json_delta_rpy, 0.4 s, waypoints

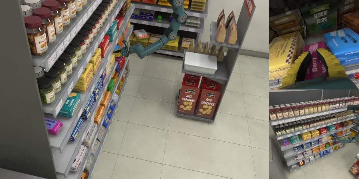R 439 143 753, 91 0 -41, 0 -100 0, 17. Base. Camera -70 2045 2039, 12 -75 -65, -98 -21 6

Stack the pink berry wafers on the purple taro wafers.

{"arm": {"position": {"x": -27.9, "y": -0.6, "z": 11.7}, "rotation": {"roll": -0.2, "pitch": 8.6, "yaw": 0.1}, "grip": 0.61}, "base": {"forward": 0.0, "left": 0.4, "turn_left": 0.0}}
